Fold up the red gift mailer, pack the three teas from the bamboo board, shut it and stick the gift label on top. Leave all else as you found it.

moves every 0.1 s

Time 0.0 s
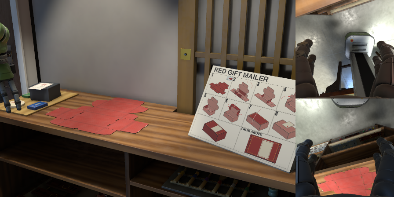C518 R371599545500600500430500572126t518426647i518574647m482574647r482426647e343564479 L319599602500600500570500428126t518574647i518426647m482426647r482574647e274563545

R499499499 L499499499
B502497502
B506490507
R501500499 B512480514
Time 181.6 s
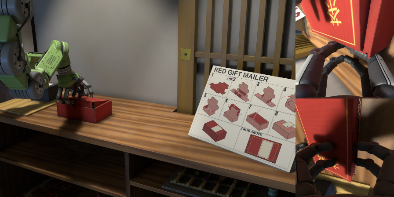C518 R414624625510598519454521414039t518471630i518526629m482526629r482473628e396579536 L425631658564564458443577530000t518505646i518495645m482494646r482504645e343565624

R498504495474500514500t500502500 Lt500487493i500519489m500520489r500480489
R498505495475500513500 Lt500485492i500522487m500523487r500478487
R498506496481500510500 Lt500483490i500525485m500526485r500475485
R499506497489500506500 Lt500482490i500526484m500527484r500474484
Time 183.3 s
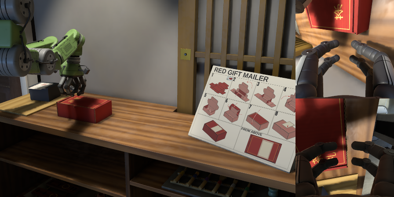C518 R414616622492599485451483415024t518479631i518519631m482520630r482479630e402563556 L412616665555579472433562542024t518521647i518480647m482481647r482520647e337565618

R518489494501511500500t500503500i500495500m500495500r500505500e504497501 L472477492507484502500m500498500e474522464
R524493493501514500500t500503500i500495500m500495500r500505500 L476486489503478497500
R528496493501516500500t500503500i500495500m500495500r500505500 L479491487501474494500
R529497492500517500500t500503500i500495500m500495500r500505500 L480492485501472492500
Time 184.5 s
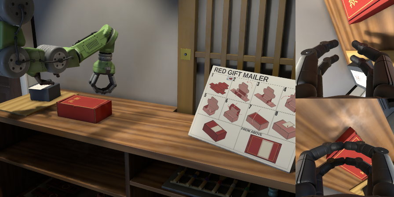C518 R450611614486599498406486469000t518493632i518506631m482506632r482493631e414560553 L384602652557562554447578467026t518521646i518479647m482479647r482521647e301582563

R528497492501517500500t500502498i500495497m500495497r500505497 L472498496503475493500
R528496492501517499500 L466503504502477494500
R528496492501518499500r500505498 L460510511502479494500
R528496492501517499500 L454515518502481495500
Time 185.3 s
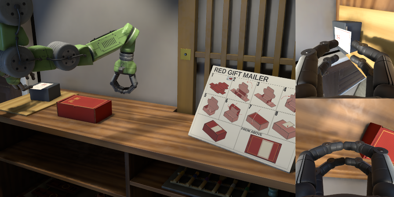C518 R473609608488599507402487515000t518492631i518504631m482506631r482494631e424557552 L351611664529553580482585450026t518521646i518479647m482479647r482521647e293582548

R501499499500502500500r500503498
hold
R499499499m500497498
hold
Rt500502499
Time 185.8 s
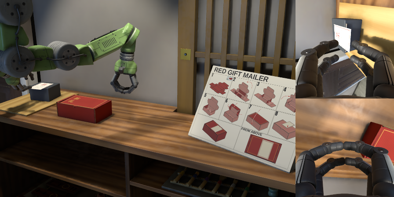C518 R473609608488599507402487516000t518492631i518504631m482506631r482494631e425557552 L350611664528553580482585450026t518521646i518479647m482479647r482521647e293582547

R499499498r500503498
R498498497 L499500500
hold
Rt500501499i500498498
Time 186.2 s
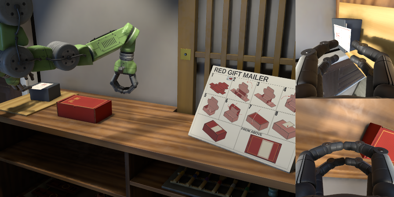C518 R473609607487599507402487516000t518492631i518504631m482506631r482493631e424557552 L350611664528553580482585450026t518521646i518479647m482479647r482521647e293582547

Rr500502498 L500500499
Rm500498498 Lt500499500i500502500m500502500r500498500
L501507504503500499500t500498500i500504499m500504499r500496499
L502516511507500497500t500499500i500501500m500501500r500499500
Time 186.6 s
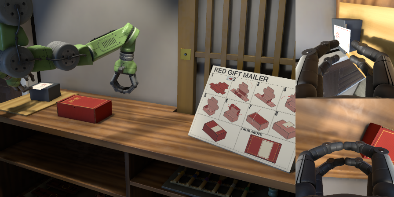C518 R473609607487599507402487516000t518492630i518505630m482506630r482493630e424557552 L351613666528550582483587453022t518520646i518482646m482482646r482518646e293582548

L503521515510501496500t500495500i500504500m500504500r500496500
L504520515510501496500t500497499i500504499m500504499r500496499
L505515514508501497500t500499500i500501500m500501500r500499500
L505510513506501498500t500499500i500501500m500501500r500499500
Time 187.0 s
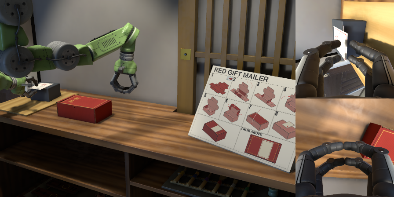C518 R473609608488599507402487516000t518492630i518505630m482506630r482493630e424557552 L353621673531538587487593464017t518517646i518484646m482484646r482516646e296587550

L504506512504500499500t500496499i500505498m500506498r500495498
L504504512503500499500t500498500i500501500m500501500r500499500
L503503508502500499500t500498499i500504499m500504499r500496499
L500501503t500501501i500498501m500497501r500502501
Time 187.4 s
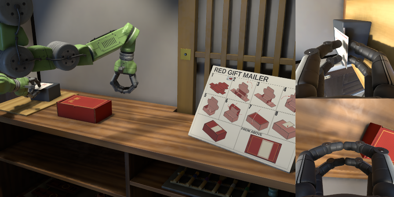C518 R473609608488599507402487516000t518492630i518505630m482506630r482493630e424557552 L355622677532534588488594468011t518514646i518487646m482487646r482513645e298589554

Li500498501r500502501
L499499499i500499501m500499501r500501501
Lt500496501i500504501m500504501r500496501
Lt500495500
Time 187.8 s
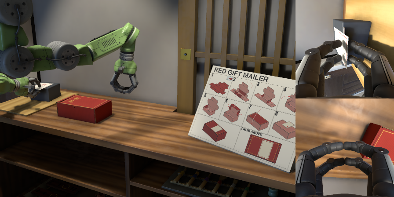C518 R473609607487599507402487516000t518492630i518505630m482506630r482493630e424557552 L354622677532534588488594468010t518513647i518487647m482487647r482513647e298589554

Lt500495500i500505500m500505500r500495500
Lt500494500i500506500m500506500r500494500
Lt500495500i500506500m500506500r500494500
Li500503500m500503500r500497500
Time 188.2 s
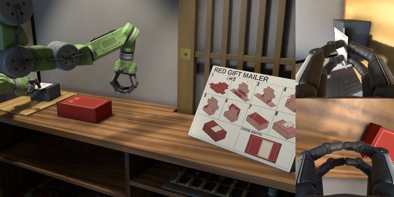C518 R473609607487599507402487516000t518492630i518505630m482506630r482493630e424557552 L354622677532534588488594468000t518508647i518492648m482492648r482507647e298589554

Rr500502499 Lt500497498i500506497m500506497r500494497
Lt500494496i500509495m500509495r500492495
hold
Lm500508496
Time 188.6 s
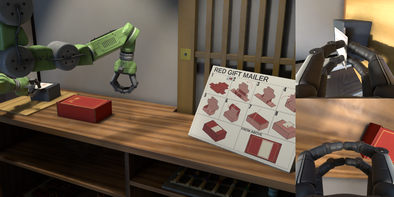C518 R473609608487599507402487516000t518492630i518505630m482506630r482493630e424557552 L355622677532534588488594468000t518507646i518493646m482493646r482506646e298589555

Lt500495498r500493497
hold
hold
L499494499503500499500t500496498
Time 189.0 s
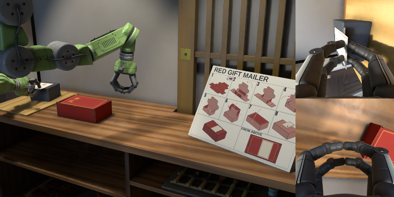C518 R473609607487599507402487516000t518492630i518505630m482506630r482493630e424557552 L355622677532534589488594469000t518507646i518493646m482493646r482506646e298589555

L499488499506500498500
L499484499508500497500i500507497m500507497
L499482498508500497500
L499481497508500497500
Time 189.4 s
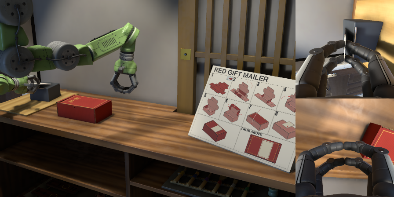C518 R473609607487599507402487516000t518492630i518505630m482506630r482493630e424557552 L354615677533523592492597479000t518506646i518494646m482494646r482506646e297590553

L499480497508500497500
L497480494506500497500
L496479491505500498500
L496478487
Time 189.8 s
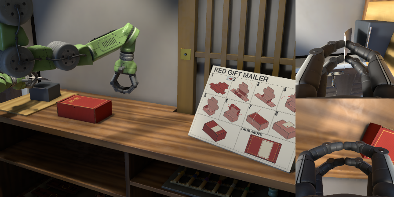C518 R473609608487599507402487516000t518492630i518505630m482506630r482493630e424557552 L354607674534514593495599487000t518506646i518494646m482494646r482506646e295590549

Rm500498499 L498480483
L508485479500501500500
L520491475500502500500
L532496472499502500500
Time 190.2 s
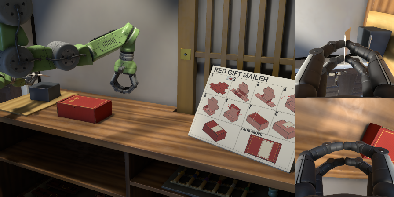C518 R473609607487599507402487516000t518492630i518505630m482506630r482493630e424557552 L359601664535515592494599486000t518506646i518494646m482494646r482506646e288589547

L539499470499502500500
Rr500501499 L542501469499503500500
L542501469499503500500
L542501468499503501500
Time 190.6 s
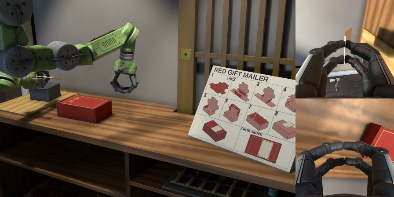C518 R473609608488599507402487516000t518492630i518505630m482506630r482493630e424557552 L378602651538516591494599485000t518506646i518494646m482494646r482506646e284591559

Rr500502499 L542501468499503501500
L542501468499503500500
R499499501 L542502469498503500500
R496497506497501501500 L542502469498504501500
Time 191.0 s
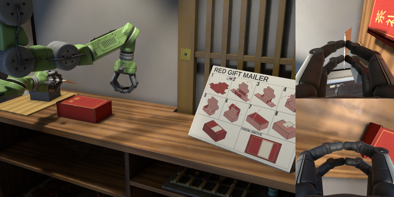C518 R473609608487599506402486516000t518492630i518505630m482506630r482493630e424557552 L396602637541518589492598484000t518506646i518494646m482494646r482506646e292594568

R491494513494502503500 L542502469498504501500
R487492519491504504500 L542502469
R486491523489505505500 L541501469499503500500
R485490525488505506500e513475534 L541501469498504501500
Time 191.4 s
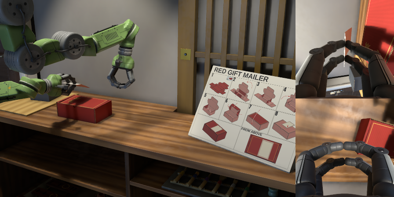C518 R468605616481598493404483524000t518492630i518505630m482506630r482493630e428549561 L415603624545519587491598483000t518506646i518494646m482494646r482506646e307595571

R485490523489504505500e511479532 L538501471498503501500
R490493514493502503500e506489520 L524500481499502500500e520499498
R495496504498501501500 Le507498499
Rr500503499
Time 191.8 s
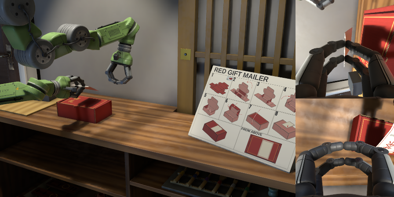C518 R465603621476596485406481529000t518492630i518505630m482506630r482493630e431544570 L424604618547520586490598482000t518506646i518494646m482494646r482506646e317595570

hold
hold
hold
L499500501
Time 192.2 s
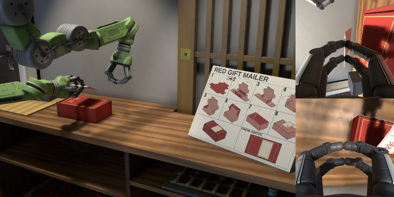C518 R464603621476596485406481529000t518492630i518505630m482506630r482493630e431544570 L423604618547521586490598482000t518506646i518494646m482494646r482506646e317595570

R499500501 L499500501
R499499500
hold
hold
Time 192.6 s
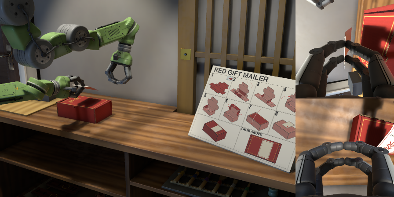C518 R465603621476596485406481529000t518492630i518505630m482506630r482493630e431544570 L423604618547521586490598482000t518506646i518494646m482494646r482506646e317595570

hold
R483505506496503498500e493505506 L500506503497500502500
R468510513493506497500r500502499e485507511 L502513506494500504500
R462512516492506496500e483506514 L502515507492500504500
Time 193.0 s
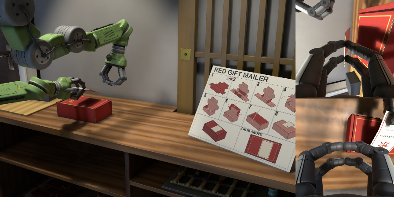C518 R456606625478596480407486535000t518492630i518505630m482506630r482493630e428545572 L424608620546527584486596477000t518506646i518494646m482494646r482506646e318595571

R462511516492506496500e484507515 L502515507492500504500e503497501
R462512515492507496500e485505517 L501514504491500504500e506498501
R464512514492507497500e486503517 L501511502491500505500
R467514512493506497500e488506516 L500509500490500505500
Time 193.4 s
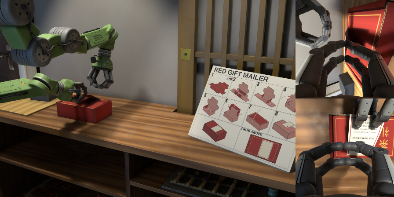C518 R441612631481594470411496545000t518492630i518505630m482506630r482493630e421547579 L425614621544541580480591464000t518506646i518494646m482494646r482506646e320594571

R472515510495505498500e489508513 L500508500491500505500e504500501
R478518506497503499500 L499505500494500503500e505496501
R484520502
R489520500 L499500499
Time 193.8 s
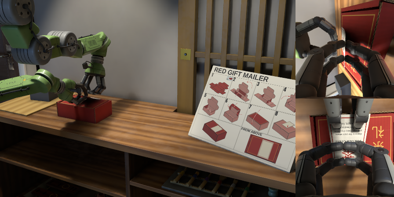C518 R433620634482592467412500548000t518492630i518505630m482506630r482493630e417551583 L425616621542548577477588458000t518506646i518494646m482494646r482506646e322593572

R493517499
R496513499
R498511498
R499509498t500503498i500495497m500495497r500505497
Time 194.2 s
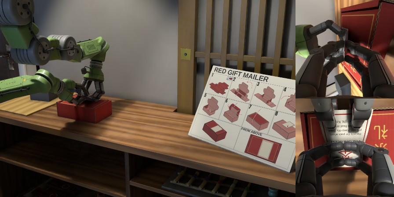C518 R431625634482593468412500548000t518492630i518505630m482506629r482493629e416555582 L425616621542548577477588458000t518506646i518494646m482494646r482506646e322593572

R499509498t500507495i500489493m500489494r500511494
Rt500511492i500483488m500483490r500517490
Rt500511492
Rt500511493r500518490
Ri500484489r500518491
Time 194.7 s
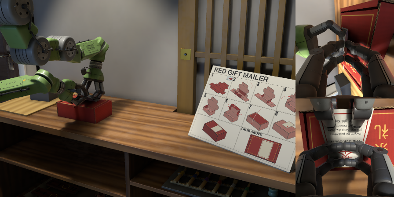C518 R432625634483593469412500548000t518493629i518503629m482506628r482493628e416556582 L425616621542548577477588458000t518506646i518494646m482494646r482506646e322593572

Rt501509495i500487491m500485493r500516493 Lt500498500i500505498m500506498r500495498
Rt501504497i500493495m500491497r500509497 Lt500499500i500502499m500502499r500498499
R499508497t500499500i500499499m500498501r500502501 L499498499t500501500i500499500m500499500r500501500
Ri500500499m500499501r500501501 L500497500m500498500r500501500
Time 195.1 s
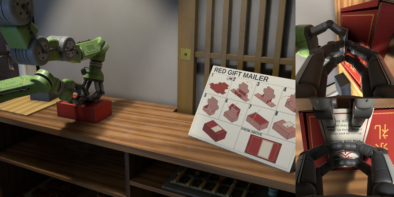C518 R432625634483593469412499548000t519492630i518504629m482505628r482494628e416556582 L425616621542548577477588458000t518508647i518493646m482493646r482507647e322593572

L500497499t500502499i500498500m500497500r500502499
Rm500500501r500500501 L498498496t500502499i500497500m500497500r500502499
Rr500500502 L496498493t500505499i500493500m500494500r500505499
Rr500500502 L495497490t500510499i500488500m500489500r500510499
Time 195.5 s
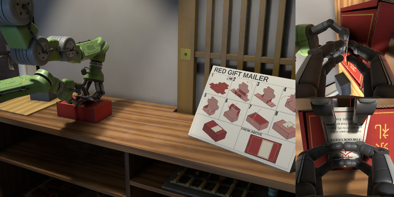C518 R432626634482593469412499548000t518491630i518505629m482505627r482494627e416556582 L424616621542548577477588458008t518514647i518490646m482490646r482514648e321593571

Rm500500502 L494496488t500516498i500484500m500484500r500516498
Rr500499503 L493496486t501520498i500481501m500482501r500520497
Rm500500502 L492497485t501524497i500481500m500481500r500524496
Rm500500502 L490500483t500517500i500481500m500481500r500520499
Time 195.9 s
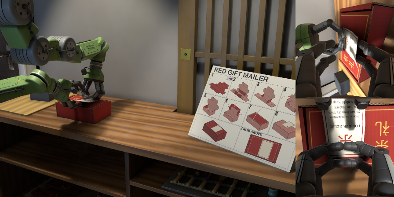C518 R432626634482593469412499548000t518491630i518505629m482506627r482494627e416556582 L422615615542548577477588458052t519538645i518470647m482470647r482536645e319594571

L488501481501500500500t500507501i500486500m500486500r500510501
L480502482t500500502r500502502
L470502484501499500500t500498501m500496500
Ri500498499 L462502487502499499500r500498501
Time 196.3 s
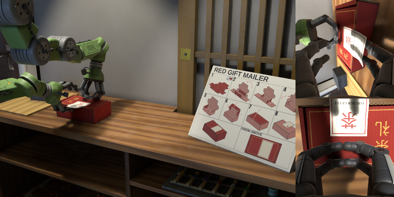C518 R432626634482593469412499548000t518491630i518505629m482506627r482494627e416556582 L413615608543547577477588459072t519545646i518457647m482457647r482545646e311594571

Rm500501502 L459502490
Rt500502499 L472501495
Rr500499502 Lr500499500
hold
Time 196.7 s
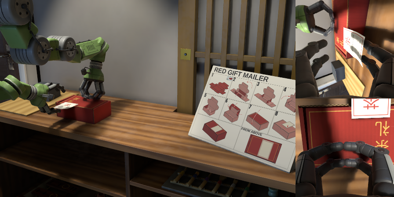C518 R432626634482593469412500548000t518492630i518505629m482506627r482494627e416556582 L402616605543545578478589460072t519544647i518456647m482456647r482544647e300594573

hold
Rt500501500r500498503
hold
L500500499
